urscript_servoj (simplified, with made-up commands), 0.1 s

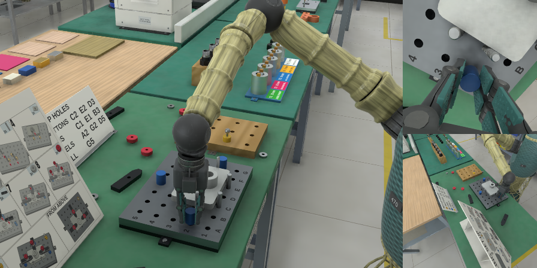R joints 125 25 53 102 -60 -67 -17, 723 -44 73, -1 0 -100, -98 21 1, 25. Torso joints 583. Base. Camera 842 889 815, -13 -87 -48, -99 13 3
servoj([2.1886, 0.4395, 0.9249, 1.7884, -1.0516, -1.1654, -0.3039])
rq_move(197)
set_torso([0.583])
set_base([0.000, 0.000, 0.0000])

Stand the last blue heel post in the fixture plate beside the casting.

servoj([2.1841, 0.4371, 0.9200, 1.7883, -1.0540, -1.1603, -0.3037])
rq_move(212)
set_base([0.000, 0.000, -0.0003])
